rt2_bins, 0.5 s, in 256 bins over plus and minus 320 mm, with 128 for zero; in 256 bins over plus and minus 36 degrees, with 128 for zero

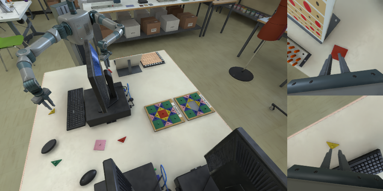R 493 -810 62, 0 1 -100, -26 97 1, 26. L 542 -155 62, 0 1 -100, 15 -99 -1, 26. Base. Camera 1476 -972 959, -33 56 -76, 86 51 0

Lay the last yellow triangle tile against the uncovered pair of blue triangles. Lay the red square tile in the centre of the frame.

0 127 125 126 128 128 121 203 128 125 125 128 128 128 203 128 128 128
